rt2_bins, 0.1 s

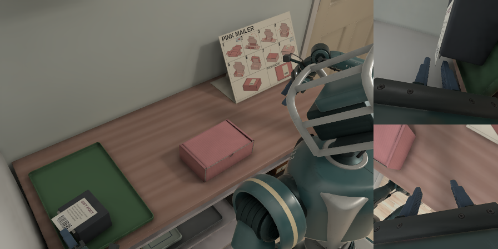R 446 -286 162, 24 34 -91, 70 -71 -8, 60. L 409 614 79, 99 11 1, 2 -2 -100, 24. Base. Camera -245 635 1021, 61 -41 -68, -56 -83 0

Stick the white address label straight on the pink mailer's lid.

0 128 128 128 128 128 128 116 132 128 128 128 128 128 209 128 128 128
